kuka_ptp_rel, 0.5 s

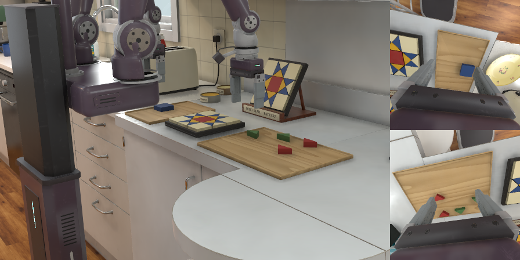R joints 19 5 39 107 -1 28 -17, 355 -292 152, 0 -1 -100, 2 100 -1, 94. L joints 10 13 24 119 0 23 -11, 357 239 153, 0 0 -100, 2 100 0, 94. Torso joints 838. Base. Camera -617 -1460 499, 54 80 -27, 82 -57 -4

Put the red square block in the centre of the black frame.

END
